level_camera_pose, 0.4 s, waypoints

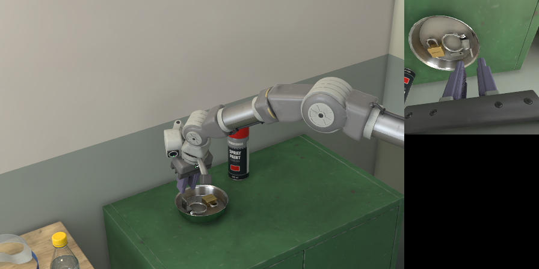R -73 933 1395, -19 93 30, -84 0 -54, 22. Camera 1053, -2 49 87, 100 3 0
R482733599481593530416500446022

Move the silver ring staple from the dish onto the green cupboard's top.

R480745601480593530417500445022
